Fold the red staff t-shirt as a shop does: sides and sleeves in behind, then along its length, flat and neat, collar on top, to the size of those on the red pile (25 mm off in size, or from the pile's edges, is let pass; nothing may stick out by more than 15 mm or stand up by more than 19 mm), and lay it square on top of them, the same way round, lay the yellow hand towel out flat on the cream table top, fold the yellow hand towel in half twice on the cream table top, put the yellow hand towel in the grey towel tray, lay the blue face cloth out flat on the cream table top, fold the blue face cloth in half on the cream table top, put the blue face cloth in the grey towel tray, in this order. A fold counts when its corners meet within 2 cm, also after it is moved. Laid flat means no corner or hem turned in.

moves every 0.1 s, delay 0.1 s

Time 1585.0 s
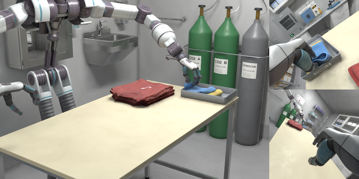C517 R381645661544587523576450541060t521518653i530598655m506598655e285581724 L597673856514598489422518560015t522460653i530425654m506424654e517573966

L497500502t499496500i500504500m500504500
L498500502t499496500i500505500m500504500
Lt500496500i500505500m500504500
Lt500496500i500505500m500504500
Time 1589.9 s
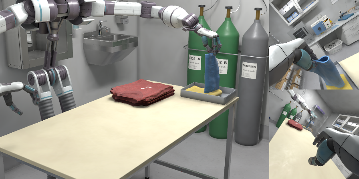C517 R381645661544587523576450541060t521518653i530598655m506598655e285581724 L627616833526595482421532553000t521455654i530435656m506436654e527564950

L520494485498499497500e508499480
L519494485498500497500
L517495487499500497500
L513497491499500498500
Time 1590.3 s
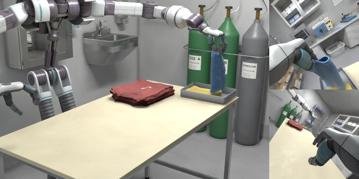C517 R381645661544587523576450541060t521518653i530598655m506598655e285581724 L635614827530593480422536552000t521455654i530435656m506436654e530564942

L509498494
L505498498499500499500
hold
hold
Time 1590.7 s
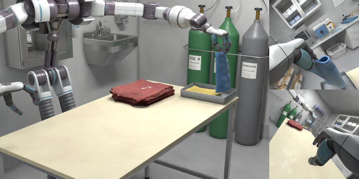C517 R381645661544587523576450541060t521518653i530598655m506598655e285581724 L639613825531593479423537551000t521455654i530435656m506436654e530564939

hold
hold
hold
hold
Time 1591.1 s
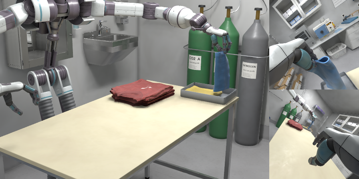C517 R381645661544587523576450541060t521518653i530598655m506598655e285581724 L639613825531593479423538551000t521455654i530435656m506436654e530565940

hold
hold
hold
hold
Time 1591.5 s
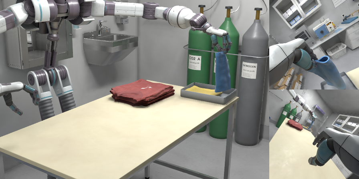C517 R381645661544587523576450541060t521518653i530598655m506598655e285581724 L639613825531593479423538551000t521455654i530435656m506436654e530565940

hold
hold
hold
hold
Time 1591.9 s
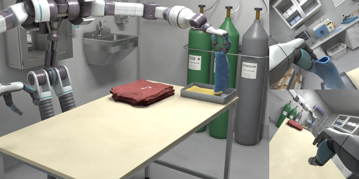C517 R381645661544587523576450541060t521518653i530598655m506598655e285581724 L639613825531593479423538551000t521455654i530435656m506436654e530565940

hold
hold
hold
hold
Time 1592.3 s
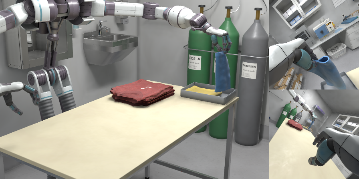C517 R381645661544587523576450541060t521518653i530598655m506598655e285581724 L639613825531593479423538551000t521455654i530435656m506436654e530565940

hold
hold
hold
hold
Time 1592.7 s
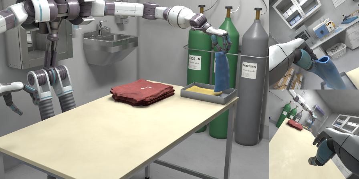C517 R381645661544587523576450541060t521518653i530598655m506598655e285581724 L639613825531593479423538551000t521455654i530435656m506436654e530565940

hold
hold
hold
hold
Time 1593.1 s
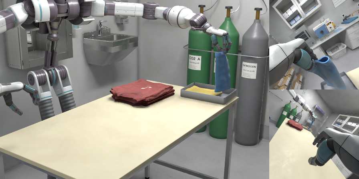C517 R381645661544587523576450541060t521518653i530598655m506598655e285581724 L639613825531593479423538551000t521455654i530435656m506436654e530565940

L501500498500499500500
L503500497500498500500
L505499495500496499500
L507498493500495498500
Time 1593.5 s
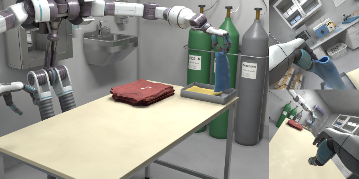C517 R381645661544587523576450541060t521518653i530598655m506598655e285581724 L639613824531593479422538550000t521455654i530435656m506436654e531565938

L509497491499494498500
L510497490499493498500
L511498489500492498500
L511498489500493498500
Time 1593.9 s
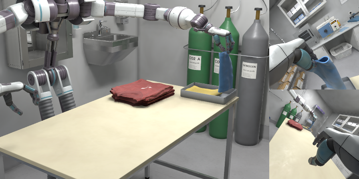C517 R381645661544587523576450541060t521518653i530598655m506598655e285581724 L643612821535592481419540543000t521455654i530435656m506436654e532566933

L510498490499494498500
L509499491499494498500e503500484
L509500492500495498500
L509500492500496498500
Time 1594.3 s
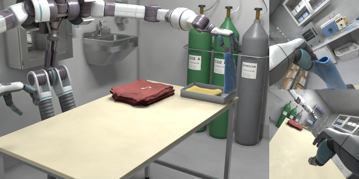C517 R381645661544587523576450541060t521518653i530598655m506598655e285581724 L648611817539591484416542534000t521455654i530435656m506436654e534567925

L509501492500496499500
L509501492500496499500
L509500492500496498500
L509502493500497498500
